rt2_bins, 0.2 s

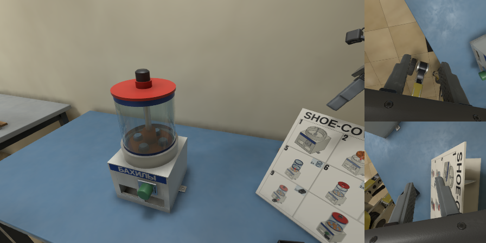R 311 -519 315, 25 45 -86, 44 -84 -31, 30. L 519 221 332, 0 0 -100, 11 -99 0, 42. Base. Head -24 30. Camera 123 -37 479, 79 -35 -50, -40 -91 0

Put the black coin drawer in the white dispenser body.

0 123 106 129 136 124 115 185 128 128 128 128 128 128 157 128 128 128 128 128
